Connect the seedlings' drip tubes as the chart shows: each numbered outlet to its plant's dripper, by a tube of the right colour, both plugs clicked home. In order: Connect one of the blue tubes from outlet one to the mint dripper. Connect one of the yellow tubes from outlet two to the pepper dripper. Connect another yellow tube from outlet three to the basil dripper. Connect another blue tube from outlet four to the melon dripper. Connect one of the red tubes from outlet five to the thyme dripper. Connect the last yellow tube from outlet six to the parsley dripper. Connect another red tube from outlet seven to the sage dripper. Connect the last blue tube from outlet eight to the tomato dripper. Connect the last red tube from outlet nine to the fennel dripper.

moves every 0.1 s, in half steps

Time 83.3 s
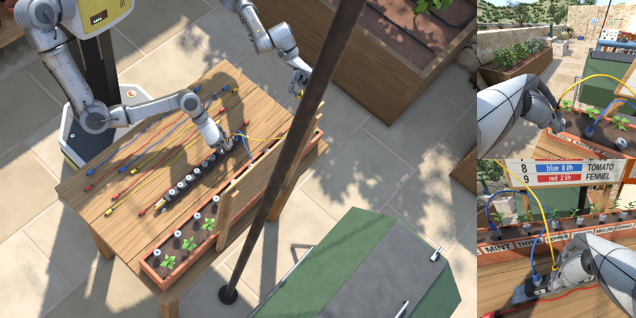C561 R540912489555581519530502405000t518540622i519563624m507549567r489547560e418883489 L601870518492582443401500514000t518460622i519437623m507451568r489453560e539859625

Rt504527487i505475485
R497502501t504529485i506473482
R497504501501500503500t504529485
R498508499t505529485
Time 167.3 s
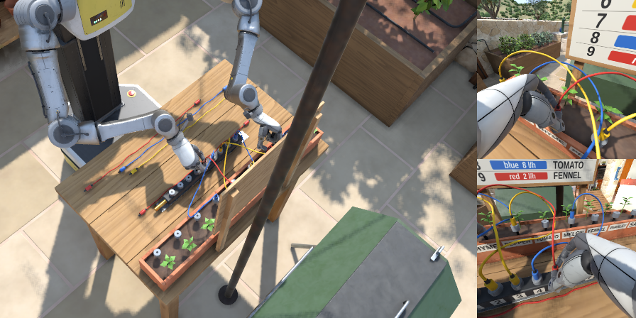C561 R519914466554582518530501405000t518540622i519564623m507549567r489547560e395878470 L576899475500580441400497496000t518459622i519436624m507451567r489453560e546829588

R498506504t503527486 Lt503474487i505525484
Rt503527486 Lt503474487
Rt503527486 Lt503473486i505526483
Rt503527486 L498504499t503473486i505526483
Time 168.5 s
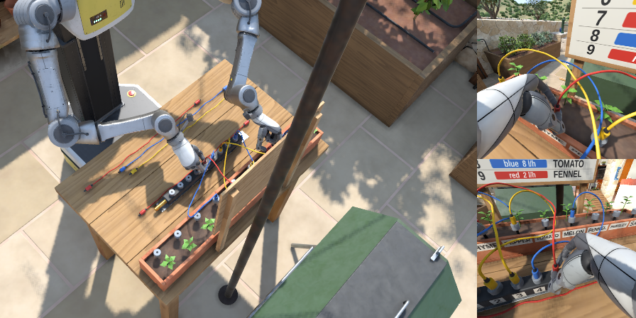C561 R519915466554582518530501405004t518537622i518567624m507549568r489546560e395878470 L576900475500580440400497496004t518462622i519432624m507451567r489453560e545830588

Rt499491500i499508499m500498507r500499506 Lt498510500i498492499m500501506r500502506
Rt499493500m500498508r500499506 Lt499507501i499495500m500501506r500503507
Ri500502500m500499507r500499506 Li499500501m500500507r500502507
Ri500499500m500500505r500499505 Lm499500506r500501505
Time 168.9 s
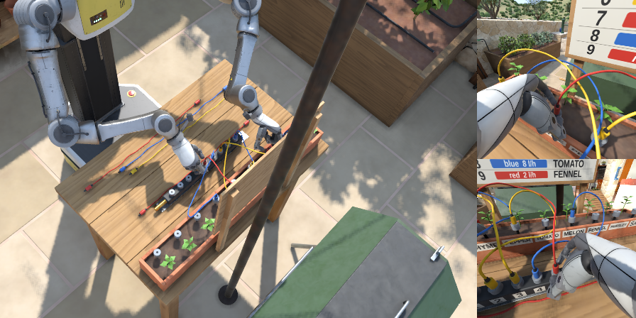C561 R519915467554582518530501405014t516530622i518573623m507546577r489545568e395878470 L576899475500580440400497496015t516470622i518427624m507452576r489456568e545830588

Rm500501504r500499504 Lm499501505
Ri500499500r500499503 Lm500501503r500500502
hold
R498496499e505494493
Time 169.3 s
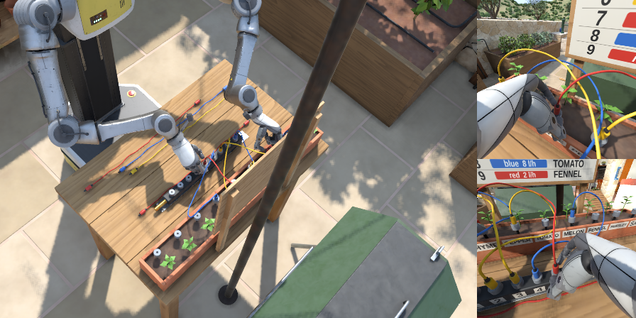C561 R519915466554582518530501405014t516529622i518572623m507547580r489543571e395878470 L576899475500580440400497496014t516471622i518428624m507453580r489457571e545830588

Re505492493 L497496501
hold
hold
hold
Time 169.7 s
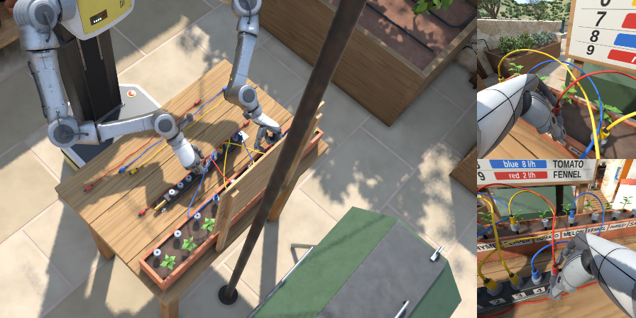C561 R519914466554582518530501405014t516529622i518572623m507547580r489543571e395877470 L576899475500580440400497496014t516471622i518428624m507453580r489457571e545829588

L499496502
R499496502
hold
R497496501 L498496504
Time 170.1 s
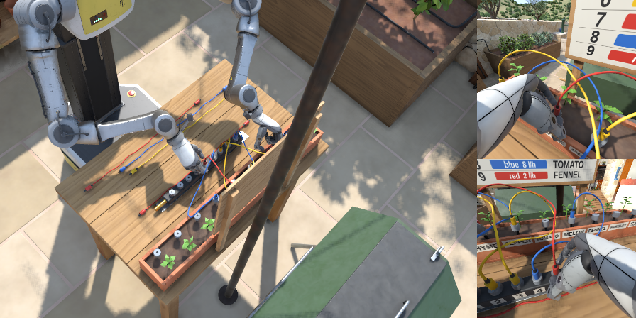C561 R519914466554582518530501405014t516529622i518572623m507547580r489543571e395877470 L576899475500580440400497496014t516471622i518428624m507453580r489457571e546829588

R496494500 L498494505
R487484499 L497484512
R480472496 L498472519e510478513
R469454491 L498454534e518464530
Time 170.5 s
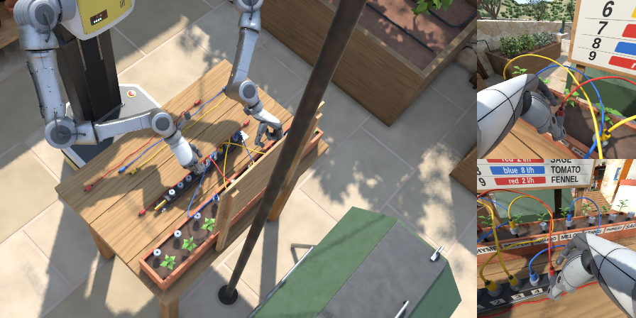C561 R516910465555582518530501405014t516529622i518572623m507547580r489543571e393876468 L576895478501580440400498496014t516471622i518428624m507453580r489457571e547827590

R457436488 L499436548e523452543
R447422485 L496424557
R443416486e461462461 L496416564
R449424493498498505500e471458461 L494424572505504498500
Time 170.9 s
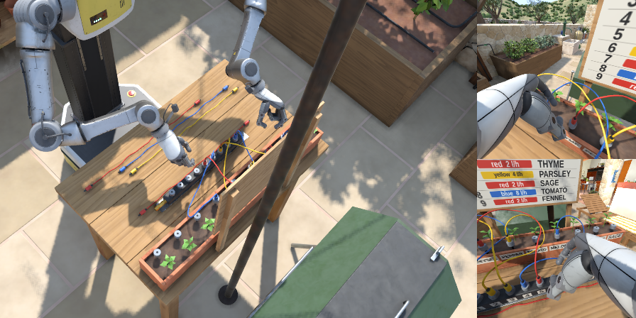C561 R505893462555582518530501405014t516529622i518572623m507547580r489543571e385870461 L576878491501580440400498496014t516471622i518428624m507453580r489457571e552815603

R459436504493496510500e490460467 L489436578511508494500
R472452518488492517500 L483456589518514488500
R482466531484490521500 L478468595524518485500
R487474540482490525500 L475476601527518484500e500448570
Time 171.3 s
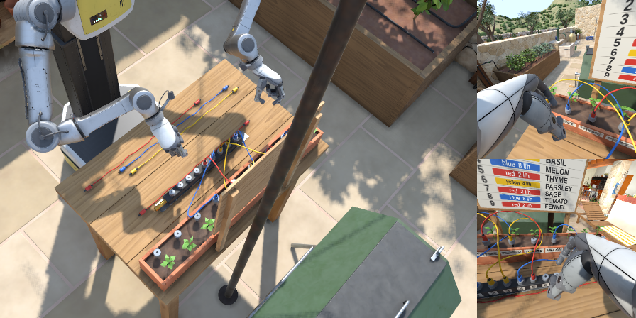C561 R499884466543589512535496406014t516529622i518572623m507547580r489543571e385863455 L572870511504588452401508507014t516471622i518428624m507453580r489457571e554803619

R489478543482490527500 L474480602528520482500e495450570
R490478542482490527500 L473480602530520482500e491456566
R488478541482490527500 L471480601530520482500e487460564
R488482541482488527500 L475486596530520482500
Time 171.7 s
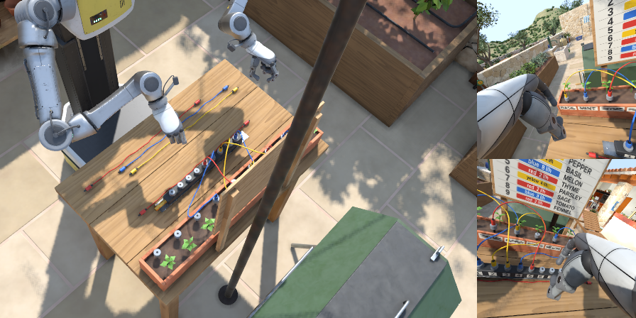C561 R496880475525597501543490410014t516529622i518572623m507547580r489543571e396858454 L567866533511595470405519524014t516471622i518428624m507453580r489457571e552794635

R491490540482488527500 L484492591528520482500
R495500535482490527500 L495508581528518482500
R500508530482490527500e558480508 L508522571530518482500
R502516529482490525500e555482509 L516530564527520484500
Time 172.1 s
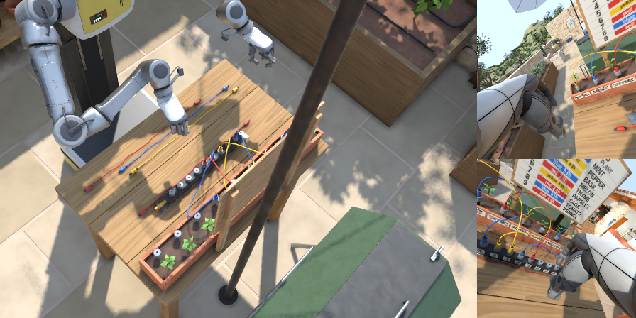C561 R494881481506599488552487416014t516529622i518572623m507547580r489543571e408854455 L568868551522597487412525541014t516471622i518428624m507453580r489457571e548790647

R502522529482490525500 L517534560527520484500
R502522529482490525500e554482515 L519536561528518482500e492502523
R503522532484490526500e562446503 L520536559526518481500e494502519
R502522529482490525500e571420498 L520536559526520481500
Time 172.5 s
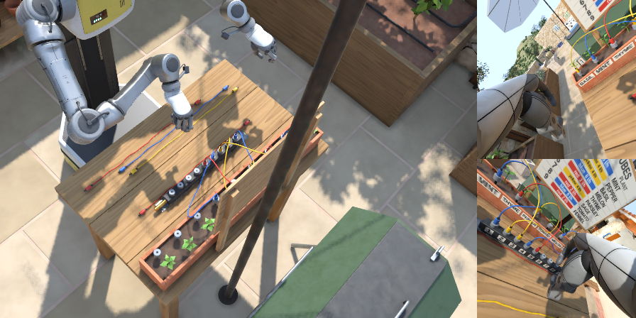C561 R495886487491597477560487421014t516529622i518572623m507547580r489543571e420847457 L572876563533595501422526556014t516471622i518428624m507453580r489457571e546791654

R501522527482490525500e572420506 L520538559528518482500
R501522527484490526500e572428516 L520538559528518482500
R500522529484490526500e571436527 L520536559526518481500
R500522529483490523500e569450537 L519536561525520483500
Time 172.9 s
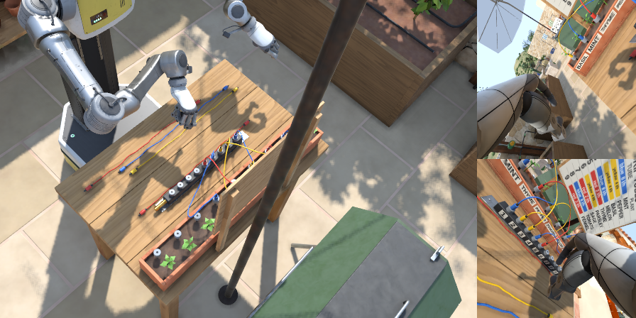C561 R495892493474588460569488429014t516529622i518572623m507547580r489543571e436832461 L578885578549586515436523574014t516471622i518428624m507453580r489457571e544793659

R500522529483490523500e563460541 L521536562525520483500
R500522529484490526500e560466546 L521538562526518481500
R501522527482490525500e559474555 L520536559526518481500e492522518
R500524529483490523500e556482557 L520536559526518481500e492524523
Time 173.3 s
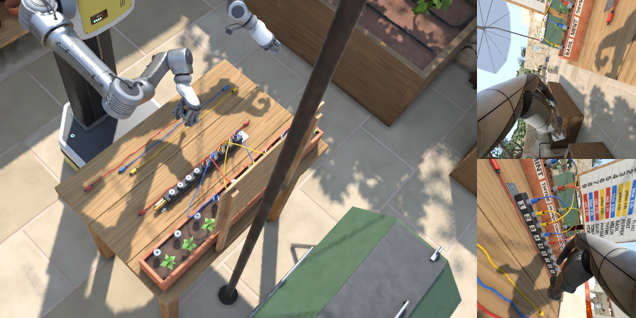C561 R495897498462575446576492436014t516529622i518572623m507547580r489543571e449825471 L584893592563574523451514586014t516471622i518428624m507453580r489457571e542796664

R500524529483490523500e550488559 L519538561526518481500e495518515
R500522529483490523500e547492562 L517536560525518483500
R499522526484490521500e539498559 L517534556524518485500
R498518519488492517500e529500548 L514526543519514487500e495518511
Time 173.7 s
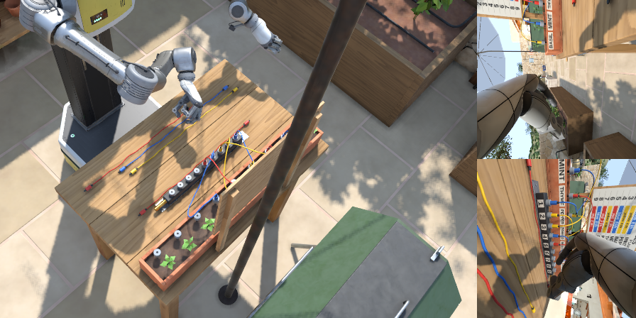C561 R495902504455560434582498442014t516529622i518572623m507547580r489543571e459823485 L589901605575561527464503593014t516471622i518428624m507453580r489457571e541799667

R499510513493496512500e521494536 L507518529512508492500e495518511
R497504507e513494521 L502508516506504496500
R497500503
R498498499500500500500 L498496499
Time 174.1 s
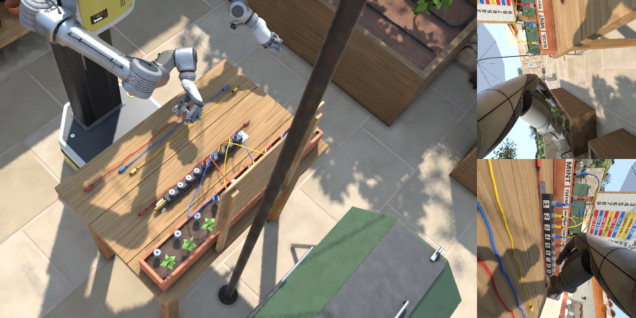C561 R495903505453557432582500443014t516529622i518572623m507547580r489543571e462822489 L590902608577557527467500594014t516471622i518428624m507453580r489457571e540801669

R498498499
hold
hold
B500498500
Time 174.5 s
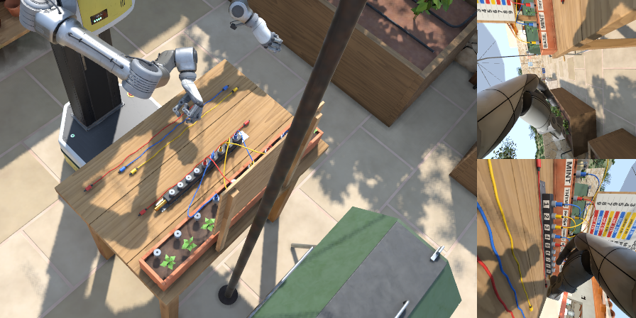C561 R495903505453557432582500443014t516529622i518572623m507547580r489543571e462822489 L590902608577558527467500594014t516471622i518428624m507453580r489457571e540801669

B500490500
B500478500
B500466500
B500455500
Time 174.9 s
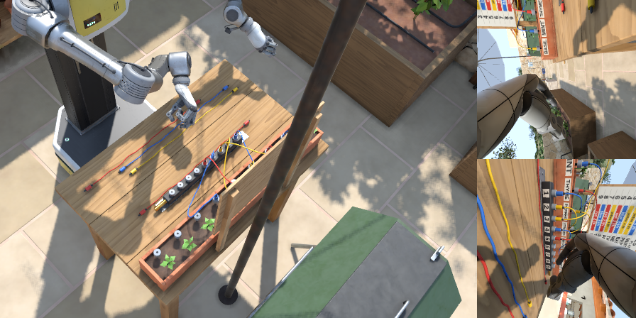C561 R488903497453557432582500443014t516529622i518572623m507547580r489543571e456822483 L583903600577558527467500594014t516471622i518428624m507453580r489457571e534801662

B500446500
B500440499
B500438499
B501438500
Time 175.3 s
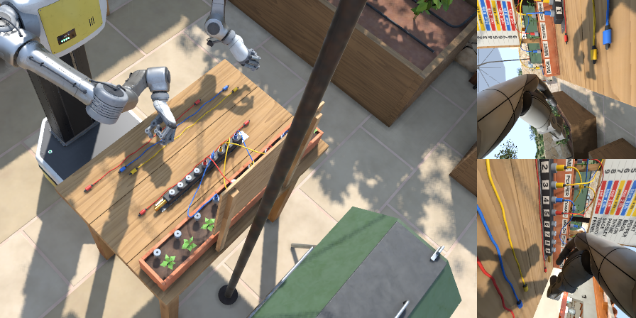C561 R470903477453557432582500443014t516529622i518572623m507547580r489543571e439822464 L565902579577557527467500594014t516471622i518428624m507453580r489457571e517801644

B501440500
B500446500
B500455499
B500465499
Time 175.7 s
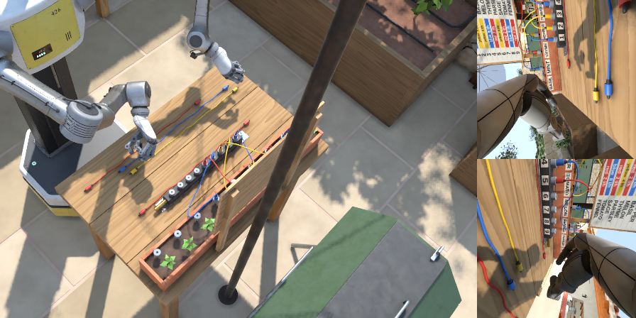C561 R454903460453557432582500443014t516529622i518572623m507547580r489543571e423822447 L550902563577557527467500594014t516471622i518428624m507453580r489457571e501801626

L500500504500500500500 B500477500
B500490500
hold
hold
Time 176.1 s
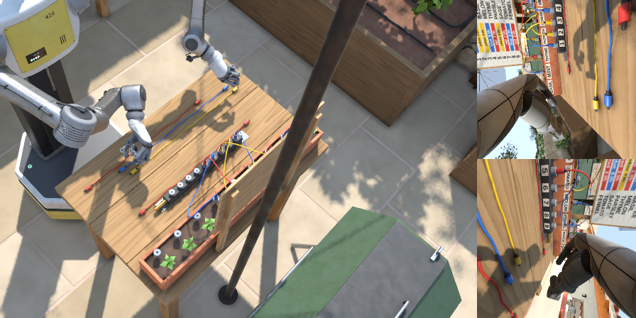C561 R452903458453557432582500443014t516529622i518572623m507547580r489543571e419822443 L547902560577558527467500594014t516471622i518428624m507453580r489457571e497801622

hold
hold
L493494495
hold
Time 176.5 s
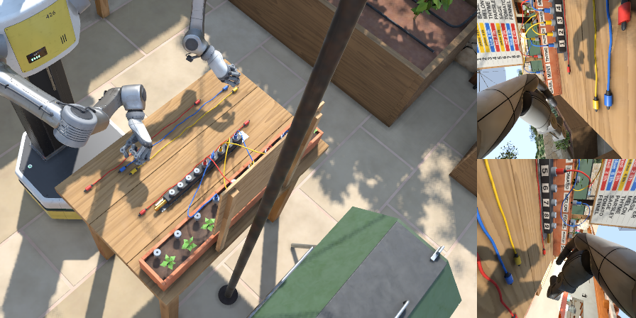C561 R452903458453557432582500443014t516529622i518572623m507547580r489543571e419822442 L547902560577557527467500594014t516471622i518428624m507453580r489457571e497801622

hold
hold
hold
R497512501t500501500i500499500e509494515 L498510499
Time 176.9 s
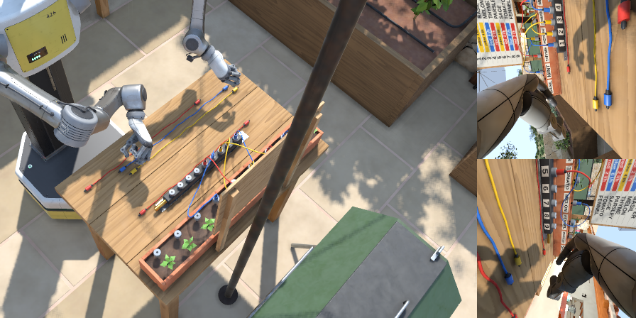C561 R452903458453557432582500443014t516529622i518572623m507547580r489543571e419822443 L547903560577557527467500594014t516471622i518428624m507453580r489457571e497801622

R497528501t500502500i500498500e512496523 L498528499
R501550503t500508498i501492497m500500498r500500498e509518528 L499550502
R504566502t500502500i500498500m500500501r501500500e503542528 L501568503500498500500
R501574503503500499500t500505499i501495499m500500499r500500499e494560519 L502574501
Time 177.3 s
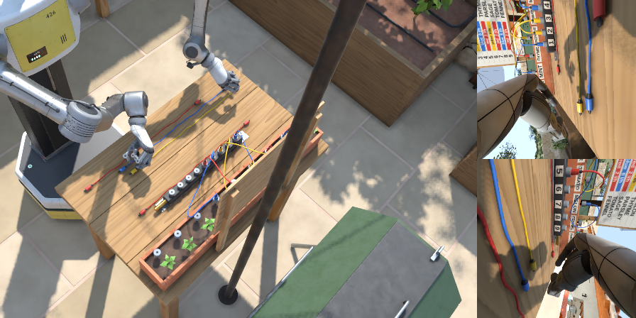C561 R453915458453557432582500443007t517534621i518568622m507547579r490543571e421826448 L548915561577558527466500594014t516471622i518428624m507453580r489457571e500809617

R499568502t499497501i499503502m500500501r500500501e483576510 L500568500
R497554501e475574502 L498554499
R496540500e476560500 L496536500
R496524500i500501500e481542498 L496520500
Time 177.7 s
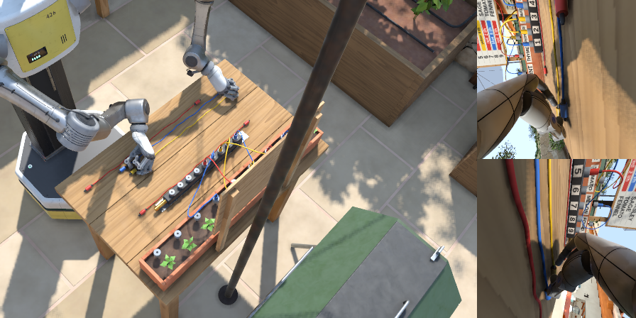C561 R453927459453557433582501442010t517532622i518570624m507547580r489543571e416840449 L548927561577558528466500594014t516471622i518428624m507453580r489457571e502819612

R496512498e489526500 L497510501
Re494512499
hold
L498502499
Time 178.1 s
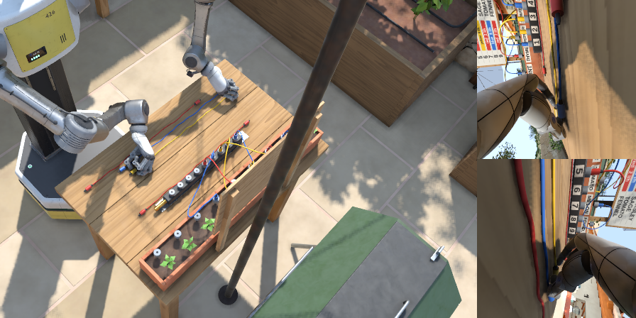C561 R453927458453557433582500443011t517531622i518570623m507547580r489543571e415844449 L548927561577557527466501594014t516471622i518428624m507453580r489457571e502820611

hold
Li500500499
Rt500502500i500499500 Lt500498500i500502500
Rt501505500i501496500 Lt501495500i501505500
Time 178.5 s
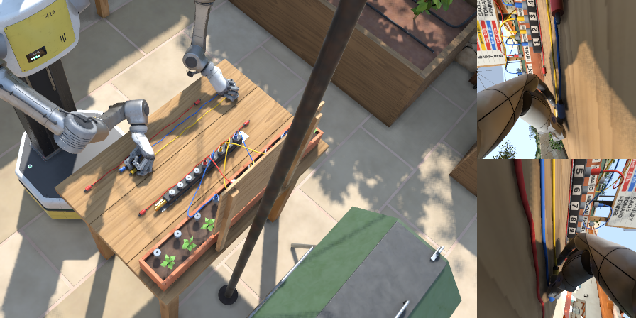C561 R453927458453557433582500443010t517532622i518570623m507547580r489543571e415844449 L548927561577557527466501594013t516470622i518428624m507453580r489457571e502820611

hold
R497502501t501505500i501496500 Lt501494500i501505500
Rt501505500i501495500 Lt501494500i501506500
Rt501505500 Lt501494500
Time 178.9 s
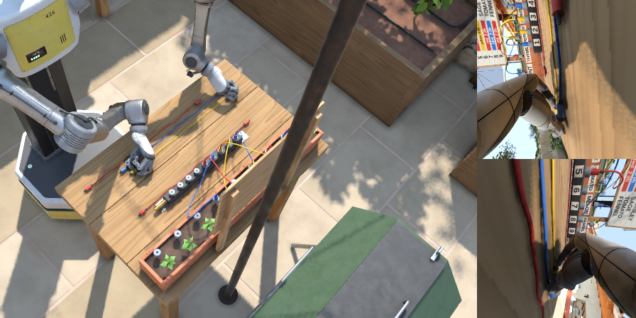C561 R453927459453557433582500443005t517536623i518568624m507547580r489543571e415844449 L548927560577557527466501594006t517465623i518432625m507453580r489457571e502820611

Rt501505500i501494500 Lt501494499i501506499
Rt501506500i501494500 Lt501494499i501507499
Rt501506500i501494500 Lt501494499i501507499
Rt500502499i500497499 Lt500494498i501507497
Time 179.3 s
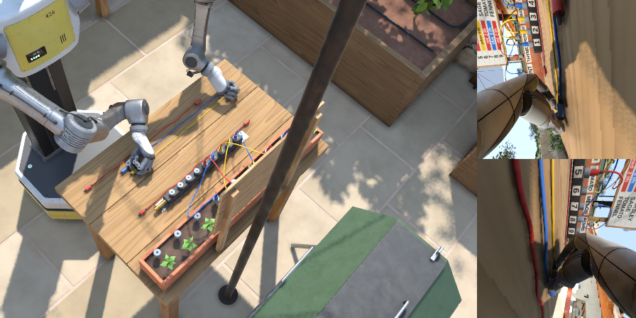C561 R453927459453558433582500443001t518539623i518566625m507547580r489543571e415844449 L548927560577557527466501594002t518461623i518434625m507453580r489457571e502820611

Rt502513494i503486493m500500499r500500498 Lt501484493i503517491m500500497r500500497
Rt503524489i505476486m500500496r500500497 Lt503475487i506525484
Rt504530484i507471481r500500497 Lt503472485i505525484m500500496r500500497
Rt504530485i506472482m500500497r500500497 Lt503471486i505523486m500500497r500500497
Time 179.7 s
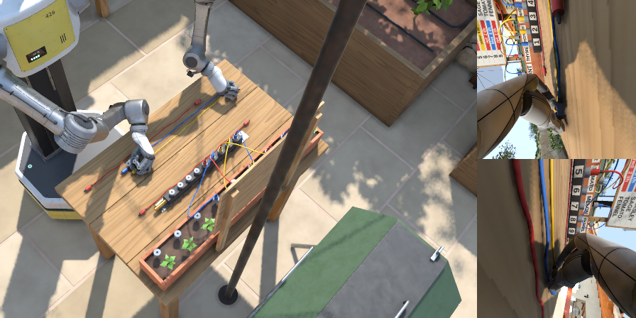C561 R453927459453557433582500443000t518540622i519563623m507547576r489544568e415844449 L548927561577557528466500594000t518461622i519438622m507453576r489456568e502820611

Rt504530485m500500497r500500497 Lt503472486m500500497r500500497
Rt504530485m500500497r500500497 Lt504472486m500500497r500500497
Rt504530484m500500497r500500497 Lt503472486m500500497r500499497
Rt504529484m500500497r500501497 Lt503472486m500500497r500499497
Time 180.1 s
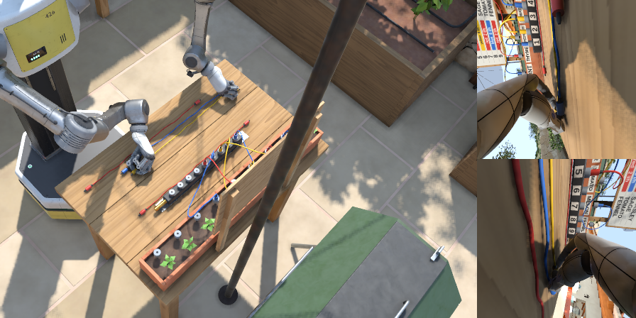C561 R453927459453558433582500443000t518541623i519563623m507547572r489544564e415844449 L548927561577557528466500594000t518461622i519437622m507453572r489456564e502820611

Rt504529484m500500497r500501497 Lt503472486m500500497r500499497
R498498499t504529485m500500497 L496496498t504472485m500499497r500499498
R497490501t504530485m500501497r500501498 L496488498t504472485r500499498
R497478501t504530484 L496478498t504472485m500499498r500499499
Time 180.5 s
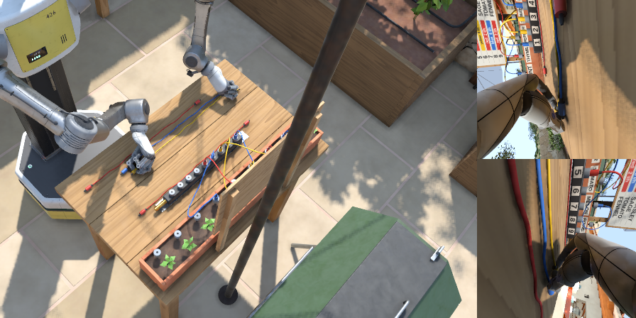C561 R453926459453558433582500443000t518541623i519563624m507548569r489545561e415843448 L548926560577558528466500594000t518461622i519437622m507452569r489454561e502819612

R497470501t503525488i505477487m500501498r500501499 L495468498t503476489i504519490m500499498r500499499
R499466502t502520491i504481490m500501498r500501498 L492464499t502481492i502514494m500499498r500499498
R500466504t502515494i503486494 L495466498t502486494i502510496r500499499
R499478502t502515494r499501499 L498478499t502486494
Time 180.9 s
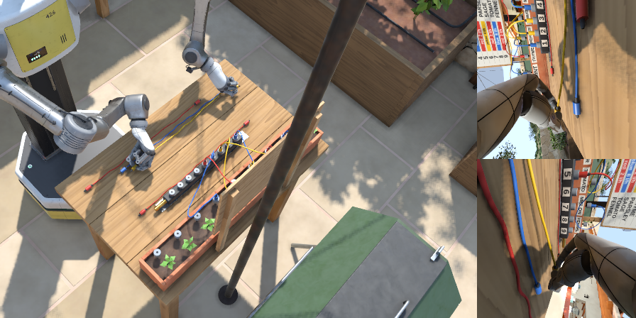C561 R454919459453558433582500443000t518540623i519564624m507549566r489546559e415839446 L548919560577558528466500594000t518460622i519437623m507451566r489453559e501814614

Rt502515494m500500501 Lt502486494m500500501
Rt502515494i502485493
Rt501514494r500500501
Rt502514493
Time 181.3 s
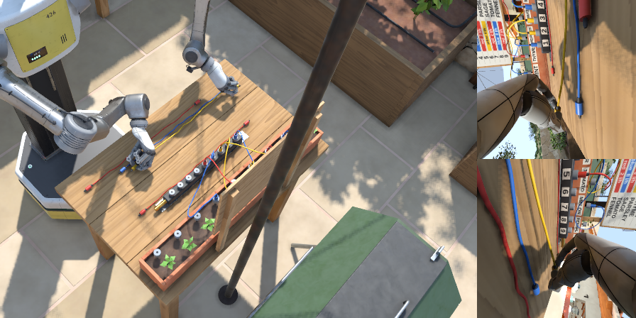C561 R454919459453558433582500443000t518541623i521564624m507549567r488547560e416839446 L548919560577558528466500594000t518460622i519437623m507451567r489453559e501813615

hold
L496498498
R496500498 L495498498
hold
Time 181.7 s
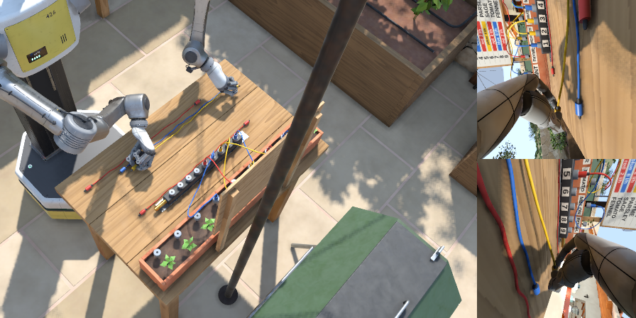C561 R454919459453558433582500443000t518540623i521564624m507549567r489547560e415839446 L547919560577558528466500594000t518460622i519437623m507451567r489453559e501814615

hold
hold
hold
hold
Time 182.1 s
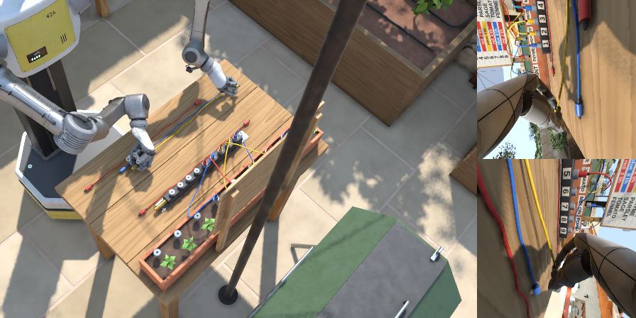C561 R454919459453558433582500443000t518540623i521564624m507549567r489547560e415839446 L547919560577558528466500594000t518460622i519437623m507451567r489453559e501814615

hold
R501490498502502495500e505486498 L502490496497498503500
R505480493507504490500e507470490 L506478492490494507500
R512464488512506483500e504454476 L510464487484490512500
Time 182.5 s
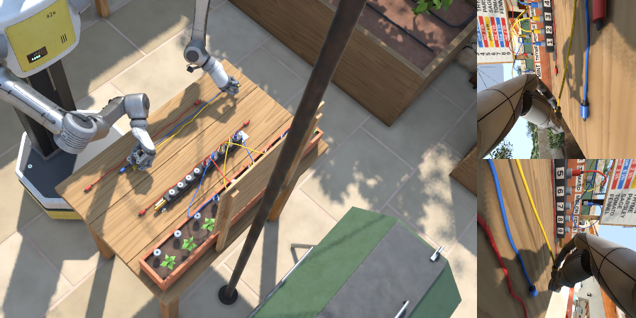C561 R455916458455562436581498441000t518540623i521564624m507549567r489547560e416836445 L548916558574562527463503593000t518460622i519437623m507451567r489453559e501812615

R515454485516508479500e498446464 L514452482479486517500
R519448482518510475500e498436464 L516446479476484520500
R520444480520512474500e495434463 L516444479473482521500
R520442480520512474500t504515494i501485492 L518444479473482521500
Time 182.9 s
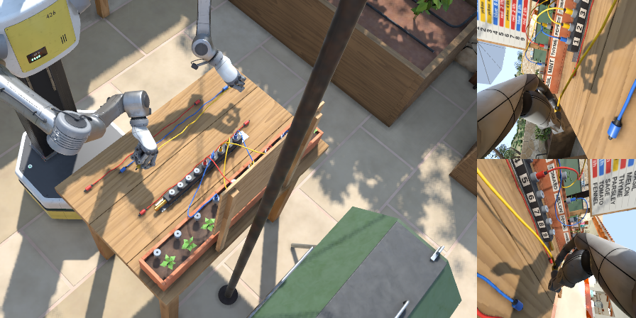C561 R460906455464578449575492434000t518540623i521564624m507549567r489547560e415822436 L552906554560577523450514586000t518460622i519437623m507451567r489453559e499804619

R522444481520512474500e470480449 L520444480473482521500t502486493i501510496r500500501
R520446480518512473500t504515494 L520442478473482521500
R518446479519510471500t504518493i502483491 L519442478473484521500
R518446479521510472500t504517493 L518444479473484521500e492470508
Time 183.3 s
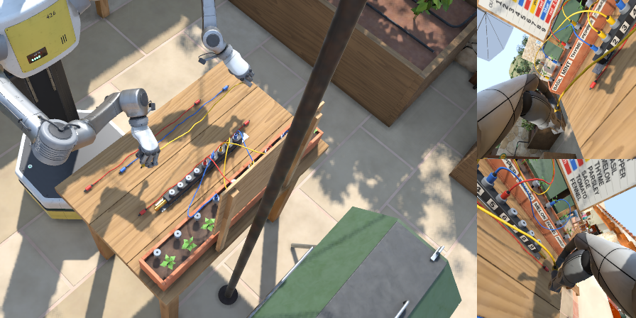C561 R466895451478591465567488427000t518540623i518563624m507549567r489547560e408817425 L556895549544589513437521575000t518460622i519436623m507451567r489453560e496797623

R520448480520510474500t504516493i503485492 L520444480473482521500
R522450479518512473500i503485493 L523446477474482519500
R523454477518512473500t504515494i503486493 L527448473474482519500
R529460474519510471500t504515494 L537452462473482521500
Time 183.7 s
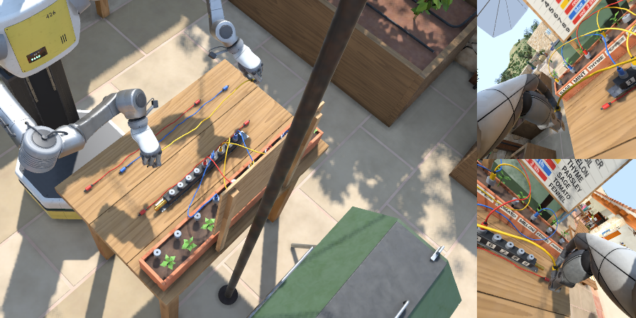C561 R472884447494598480558487420000t518540623i519564624m507549567r489547560e401814417 L562884543528596499424523561000t518460622i519436623m507451567r489453560e495791624

R535466470519510471500t504515494 L544456450473482521500
R541472466520510474500t504516493i502484492e473500477 L552458442473482521500t502485493i502511495
R544476465521510472500t505519492i503482490e478504481 L555460439474482519500t503482492i503514494e528496447
R543476467519512471500t505522490i505479489 L556460437474482519500t503479490i503517492
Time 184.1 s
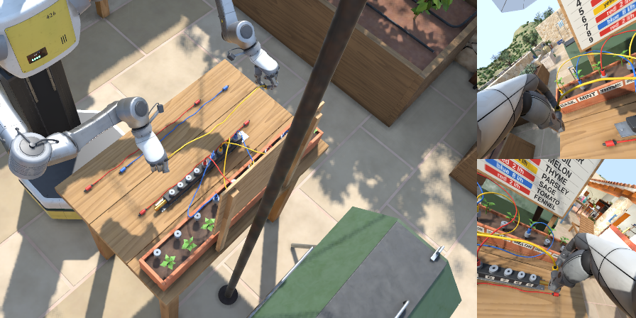C561 R483879441513599495549489413000t518540623i519563624m507549567r489547560e395814411 L573876529513597482413520545000t518460622i519436623m507451567r489453560e499790616

R542476464519512471500t505525488i505477486 L557460436474482519500t503477488i503519490
R543478467519510471500t506527486i506475484 L556462437474482519500t504474486i504521488
R543478467519510471500t506530484i506473482e487520494 L555462439476482520500t504472484i505524486
R542486475518510473500e492524499 L548466440477484518500t504472485
